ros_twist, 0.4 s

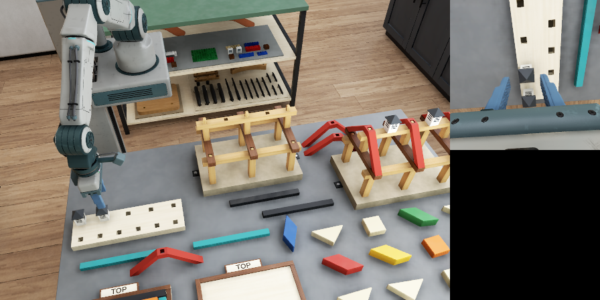R -72 -591 970, 1 0 -100, -1 -100 0, 47. Base. Camera 169 -1289 1816, 11 68 -73, 98 -20 -4

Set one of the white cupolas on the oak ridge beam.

twist: {linear: {x: -0.024, y: -0.001, z: -0.010}, angular: {x: 0.00, y: 0.00, z: 0.00}}
gripper: {position: 0.047}
cmd_vel: {linear: {x: 0.000, y: 0.000}, angular: {z: 0.000}}
